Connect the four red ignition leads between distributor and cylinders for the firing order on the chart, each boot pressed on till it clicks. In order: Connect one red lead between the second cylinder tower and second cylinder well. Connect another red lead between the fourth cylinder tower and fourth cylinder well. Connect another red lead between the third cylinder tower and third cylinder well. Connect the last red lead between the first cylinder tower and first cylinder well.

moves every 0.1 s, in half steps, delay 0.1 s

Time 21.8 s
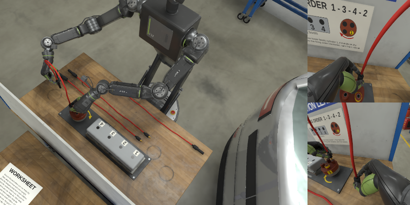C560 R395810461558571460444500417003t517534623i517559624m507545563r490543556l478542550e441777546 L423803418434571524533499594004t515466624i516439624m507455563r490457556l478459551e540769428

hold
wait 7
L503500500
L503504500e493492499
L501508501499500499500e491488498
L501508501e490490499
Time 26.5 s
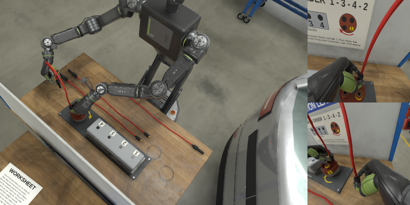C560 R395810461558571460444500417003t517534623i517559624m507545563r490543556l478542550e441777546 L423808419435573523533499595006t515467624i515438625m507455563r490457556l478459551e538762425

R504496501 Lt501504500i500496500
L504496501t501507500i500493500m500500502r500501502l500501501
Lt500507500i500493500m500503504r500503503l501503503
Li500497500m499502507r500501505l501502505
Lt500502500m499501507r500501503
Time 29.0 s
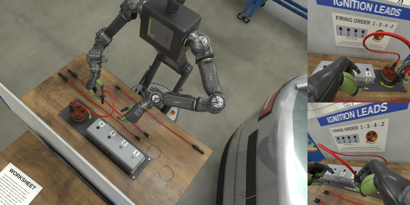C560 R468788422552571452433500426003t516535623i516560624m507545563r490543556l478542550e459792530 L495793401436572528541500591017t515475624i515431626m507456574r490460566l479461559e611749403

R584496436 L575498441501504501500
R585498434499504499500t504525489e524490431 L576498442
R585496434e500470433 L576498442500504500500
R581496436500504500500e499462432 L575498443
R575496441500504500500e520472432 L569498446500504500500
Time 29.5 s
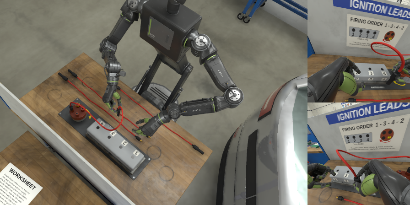C560 R491788403550571450430500429003t516535623i516560624m507545563r490543556l478542550e465788512 L515793384437571531544499590017t515475624i515431626m507456574r490460566l479461559e628739408

R565498448500504500500e539486441 L560498454e525462511
R560498454e547492448 L553498459499502501500
R545498452499502499500e533480451 L552500460
R530502449499504499500e509464451 L552504460499502499500e519510514
R514500445e496450451 L550506459499504499500e518522513
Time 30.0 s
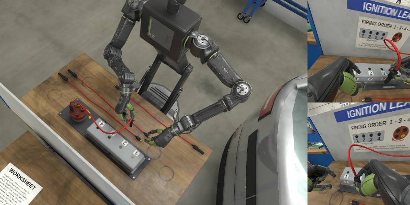C560 R504788388549571449427500431003t517535623i516560624m507545563r490543556l478542550e472783497 L530794371437571532545500589017t515475624i515431626m507456574r490460566l479461559e634734412

R492506437500502500500e487440451 L551522455e508528509
R465512426500504500500e481426449 L552536445500504500500
R451524429e487430454 L545550446500504500500
R451530443500504500500e498442463 L534556453499504501500
R465526464e504460474 L522546466
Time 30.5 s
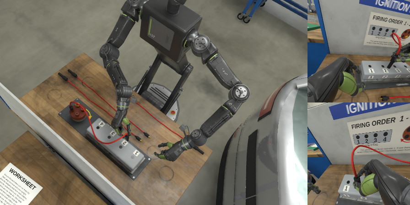C560 R496794370547571447425500434003t517535623i516560624m507545563r490543556l478542550e470766486 L543805357438571534548500588017t515475624i515431626m507456574r490460566l479461559e633743412

R481518483e506478484 L513530479
R493508496e507490493 L507514493
Re504494496 L503502500500500500500
R499498504
R499498504500502500500
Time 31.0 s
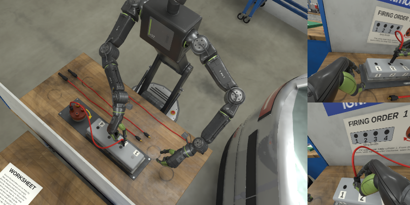C560 R493796367546571447425500434003t517535623i516560624m507545563r490543556l478542550e470763484 L545810354438570535549500587017t515475624i515431626m507456574r490460566l479461559e631746412

hold
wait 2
R499498504
L499496504
R497498506 L496496504
L496496504
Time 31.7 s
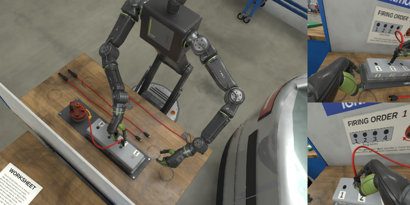C560 R493796367546571447424500435003t517535623i516560624m507545563r490543556l478542550e470763484 L544810354438571535549500587017t515475624i515431626m507456574r490460566l479461559e631746412

Rt501525489
hold
hold
R496502504497500503500
R493510505496500504500e499496499
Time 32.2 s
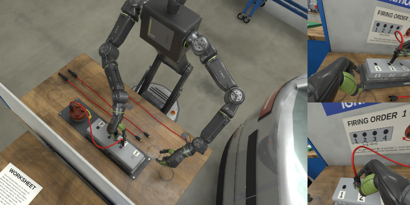C560 R493797367545571446424499435003t517535623i516560624m507545563r490543556l478542550e469764484 L544810354438571535549500587017t515475624i515431626m507456574r490460566l479461559e631746412

R492516503496498504500e499494499
R492512503496498504500e500494497
R495508503497500503500
hold
hold
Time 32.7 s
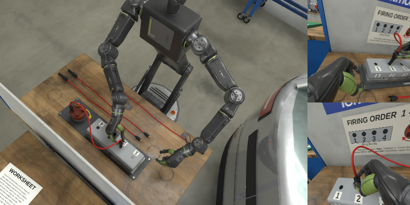C560 R491800367543571445425495435004t517534623i516560625m507545563r490543556l478542550e469763484 L544810354438571535549500587017t515475624i515431626m507456574r490460566l479461559e631746412

R502496504
hold
R499500501
R497502500e504490493
R499504501e502488491
R500504503e501490493
R502508504e503494494
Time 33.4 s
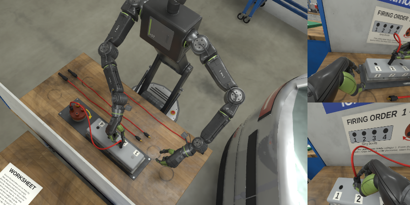C560 R491801367543571445424495435006t517532623i516562625m507545563r490543556l478542550e468761484 L544810354438571535549500587017t515475624i515431626m507456574r490460566l479461559e631746412

R500510506e504496496
R500508506e504496496
R500504503e504492496
R500502503
hold
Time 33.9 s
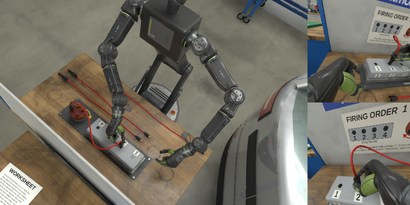C560 R491804367543571444424495435007t516532624i516562625m507545563r490543556l478542550e468760483 L544810354438571535549500587017t515475624i515431626m507456574r490460566l479461559e631746412

hold
R500502506
R500510506
R500518503
R502522504
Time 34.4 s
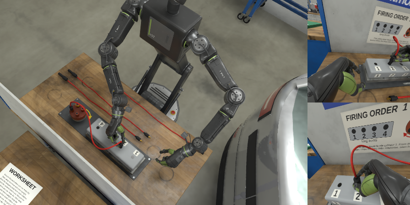C560 R491805367543571444424495435007t517532624i516562625m507545563r490543556l478542550e469761483 L544810354438571535549500587017t515475624i515431626m507456574r490460566l479461559e631746412

R500530506
R500540506t500528488i505471486
R503540503
R502546504t501528488
R502548504
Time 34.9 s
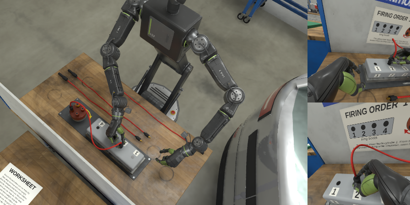C560 R491811367543570444425494435007t518532623i515563625m507545563r490543556l478542550e472764483 L544810354438571534549500587017t515475624i515431626m507456574r490460566l479461559e630746411

R502538504
R503528505
hold
hold
hold
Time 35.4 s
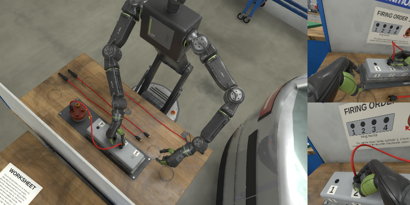C560 R491813367543570443425494435007t519532623i515562624m507545563r490543556l478542550e474765483 L544809354438571534549500587017t515475624i515431626m507456574r490460566l479461559e630746411

R503524505
R503522505
R502512504
R502502504
R503496503
R502492504e498490496
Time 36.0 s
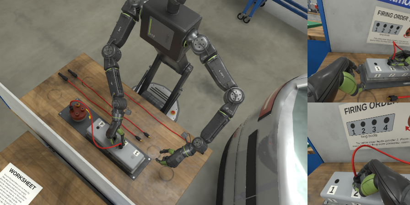C560 R491812367543571444425494435007t518532623i515562624m507545563r490543556l478542550e473765483 L544810354438571535549500587017t515475624i515431626m507456574r490460566l479461559e630746411

R502492504500500500500e498490496
hold
hold
hold
Rt502522492i504478492
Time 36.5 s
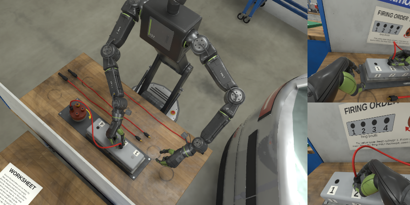C560 R491812367543571444424495435008t517531624i515563625m507545563r490543556l478542550e472764483 L544810354438571535549500587017t515475624i515431626m507456574r490460566l479461559e631746412

Rt500508498i501492498
Rt500499500i500501500
Rt500497500i500503500
Rt500495500i500504500
Rt500492500i500507500m500498503r500499502l500499503
Rt499494500m500500506r500498506
Ri500503500m500501507r500499504l501498506
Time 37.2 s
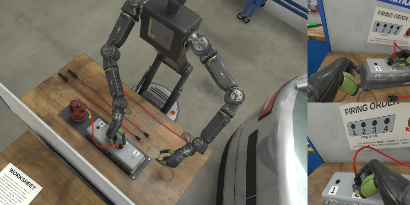C560 R491812367543571444425495435019t516523624i515571625m507543566r490542558l478541553e472764483 L544810354438571535549500587017t515475624i515431626m507456574r490460566l479461559e631746412

R497498506m500500506l500499503 L499496504499500499500t500502501i500498500
R492486515m500499505r500500502l501498503 L497496506496502496500
R485472529l501499503 L496496507492502491500t500502500
R479454556501500501500r500500502 L494494510488504484500
R483442582502498504500m500500501r500500502 L488494513483506480500
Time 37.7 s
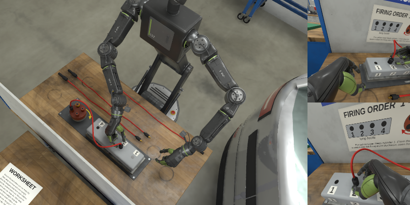C560 R488807372543571445424495435020t516522624i515572625m507543573r490541563l479539558e463764488 L544810355444576532550501586020t515477624i515429626m507456574r490460566l479461559e631744411

R503444596508496509500r500500502l500500501e426480550 L486494519482506478500
R523458598514496518500t499498500i500502500r500500502l500500501e447472533 L483496522482504478500
R527472593518494522500e460468521 L482496524482504478500
R512484589521494524500r500499501e466468518 L479498527482506478500
R479494581521494524500r500499501e463466523 L475498531482506478500
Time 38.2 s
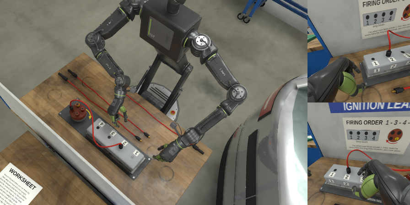C560 R491797397532583455428491432023t515521624i515573625m507543574r490541565l479539559e448757498 L540810359462590520555505583020t515478624i515429626m507456574r490460566l479461559e629737409

R450502574521494524500e459468533 L472498534482506478500
R432508570521494524500e458466538 L471498536480506477500
R426510571521494524500e460466542 L471498536480504477500
R425508569521494524500e463468545 L474500535482504478500
R425508569520494526500e467466543 L474498536482504478500
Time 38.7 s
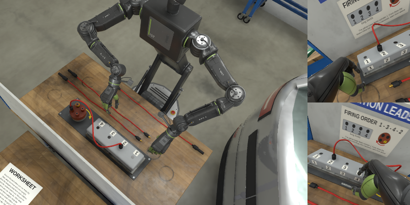C560 R473800417514595473433489426023t515520624i515574625m507543574r490540566l479539559e437749510 L533811368481598505561507579020t515478624i515429626m507456574r490460566l479461559e625737407

R425512569520494526500 L474500536482506478500
R424510567521494524500 L472500534482506478500
R424510567521496524500 L472500534482506478500
R426510568520496526500e479474545 L471500536482506478500
R426510568518494524500e481472545 L472502537483504477500
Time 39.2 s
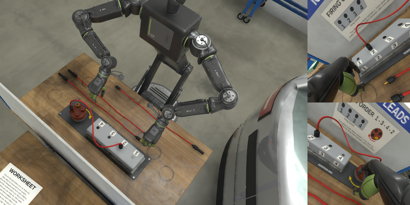C560 R452803436492599492440489421023t515520624i515574625m507543574r490540566l479539559e430742523 L527811376501599489566508574020t515478624i515429626m507456574r490460566l479461559e616739403

R423510568518494524500 L472500537483504477500
R423512568521496524500 L472500537482506478500
R426512568521496524500 L474502536480506477500
R426512568518496524500e491488546 L474508535482506478500
R426510568518494524500e493482544 L475514534482506478500
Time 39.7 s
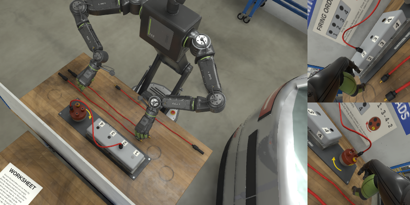C560 R431806455471595509445492417023t515520624i515574625m507543574r490540566l479539559e426738536 L520812384519594471571506570020t515478624i515429626m507456574r490460566l479461559e600742399

R426510568520494526500 L478524531482504478500
R426512568520496526500 L479530530482504478500
R426514568520496526500 L482530527482506478500
R426516568520496523500 L484524524482506478500
R430534566520494523500e502504528 L487516518482506478500
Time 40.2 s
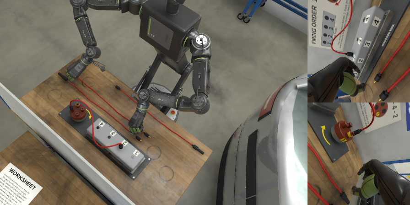C560 R410810473450583524451496413023t515520624i515574625m507543574r490540566l479539559e425736549 L515819390535582455576503565020t515478624i515429626m507456574r490460566l479461559e583748400

R435550560518494524500 L490508515482506478500
R454544542515496522500 L494502510486504482500
R472530529511498515500 L499502507491502486500e468500506
R489512512505498507500
L501498501499500499500
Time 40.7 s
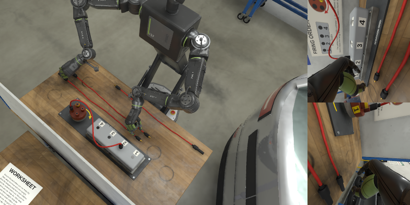C560 R398819484437571532454500411023t515520624i515574625m507543574r490540566l479539559e426739552 L514820393544571445578500562020t515478624i515429626m507456574r490460566l479461559e573750402

hold
hold
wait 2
R504496498 L504500498
R505496497
L504500498
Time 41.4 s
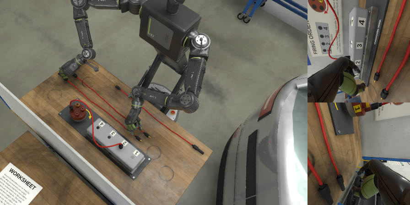C560 R399819484437571532455500411023t515520624i515574625m507543574r490540566l479539559e426739551 L514820392544571445578500562020t515478624i515429626m507456574r490460566l479461559e573750402

hold
hold
R501506501501504501500 L506506500500496500500
R500516503501510501500 L508516497500492500500
R499530507500520500500 L511534491500484500500
R498542509500526500500 L512544487499478501500
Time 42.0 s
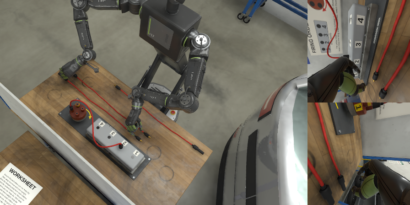C560 R398821484439571535450500413023t515520624i515574625m507543574r490540566l479539559e426742548 L515823392547571447575500566020t515478624i515429626m507456574r490460566l479461559e572753403

R496548507500524500500 L512550489500478500500
R497546506501520501500e508528461 L511546491500482500500
R500540506501512501500e507522468 L507538495
R503534503500506500500 L504530498
R503524503 L501522501499500501500e489508506
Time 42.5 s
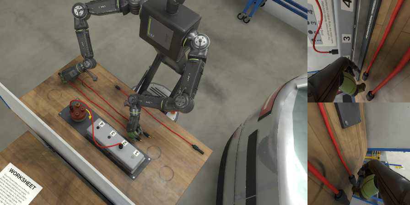C560 R397833486445570546436500423023t515520624i515574625m507543574r490540566l479539559e428749540 L517835389554570454565500576020t515478624i515429626m507456574r490460566l479461559e569761407

R503514500 L501514501
R500504500
hold
hold
Rt500504500i500496500 Lt500495500i500506500
hold
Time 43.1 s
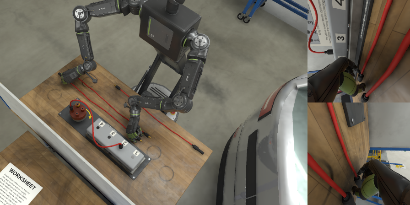C560 R397837486446570546435500424023t515520624i515573625m507543574r490540566l479539559e428751539 L517838389554571454565500576020t515478624i516429626m507456574r490460566l479461560e568761407

Ri500496500 Lt500495500i500506500
Rt500503500i500496500 Lt500496500i500506500
Ri500496500 Lt499496500i500506500
Rt500502500i500496500 Lt499496500i500507500
Rt500503500i500496500 Lt500496500i501507500
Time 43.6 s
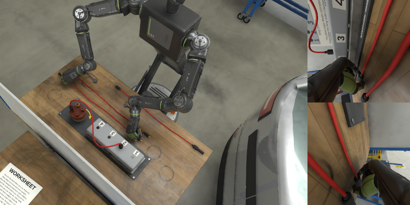C560 R397837486446570546435500424015t515526624i515567625m507543574r490540566l479539559e428751539 L517838389554571454565500576008t515471624i515438626m507456574r490460566l479461560e568761407

Ri500496500 Lt501495498i501508497
Rt500503500i500496500 Lt502482494i503519492m500500497r500500497l500499498
Rt500503500i500495500 Lt503471488i505528485l501500497
Ri499500500 Lt504468486i506529485m500500497r500500497l501500497
Rt501509498i502489497m500500499r500500499l500501499 Lm500500497r500500497l501499498
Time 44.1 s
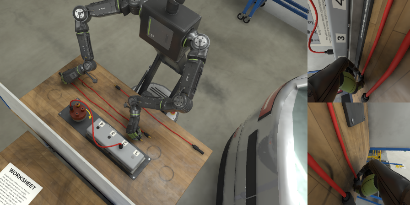C560 R397837486446570546435500424010t515528624i515563626m507543574r490540566l479539559e428751539 L517838389554571454565500576003t515468624i516443625m507456572r490460564l479461557e568761407

Rt502521493i504478491m500500497r500500497l500501498 Lt504471488m500500497r500500497l501500498
Rt503530488i506469485l501500497 Lm500500497r500500497l500500498
Ri505471486m500500497r500500497l501501497 Lm500500497r500500497l500500498
Rt503529488m500500497r500500497
Rm500500497r500500497l500500498 Lm500500497r500499497l500499498
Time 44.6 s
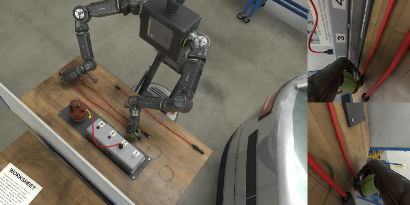C560 R397837486446570546435500424004t515533623i517559624m507543570r490540562l479540556e428751539 L517838389554571454565500576001t515466623i516444625m507456567r490460559l479460554e568761407

Rt504527489m500500497r500500497l500500498
Lm500500497l500499498
R503496500t505526489i504473487m500500497r500501497l500501498
R503486500497500497500 L501488501503498503500m500499498r499499499l500499499
R501472501494498492500m500500497l500501498 L503472500505498510500
